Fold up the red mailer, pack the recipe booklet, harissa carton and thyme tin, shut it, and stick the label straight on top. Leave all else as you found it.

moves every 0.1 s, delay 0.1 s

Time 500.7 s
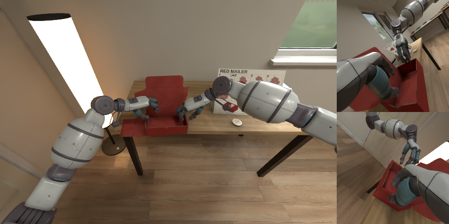C543 R528632380490598514401491496038t521541653i530598654m506600654e635574295 L473625379537588531422547459043t521473653i529410654m506410654e390634263 E500543

R481496510495513497500i500500501m500500501 L446506488497501497500
R482497510495513497500t500495500i500498500m500498500 L446507487497501496500
R481498508495513498500i500497500m500497500 L447509486498500495500
R482497509495513498500i500497500m500497500 L450516486500501493500
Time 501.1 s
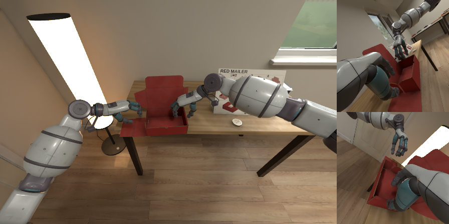C543 R520630384497600507401496515053t521527653i530599655m506602654e630572301 L451628373542587527425550458043t521473653i529410654m506410654e379632252 E500543

R482500509495513497500i500497500m500497500e485492515 L454524486503501490500
R483509510496511498500m500497500e484496514 L461533487505502487500
R485519511497508499500i500497500 L466537489507502486500
R489534509498504499500m500497500 L469539490508502485500
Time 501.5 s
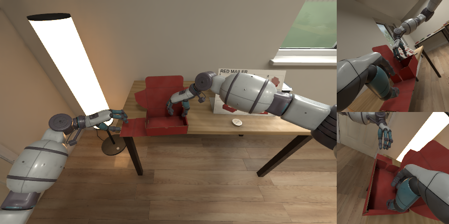C543 R513632388501600501405500532050t521526653i530596655m506598654e624569307 L434638368556577530433564462043t521473653i529410654m506410654e378635238 E500543

R492541509i500497500m500497500 L471539489508502485500
R495541506i500497500m500497500 L472541489508502485500
R497535504i500497500m500497500e491514501 L474540491508502486500
R499527502i500497500 L483541494506502489500
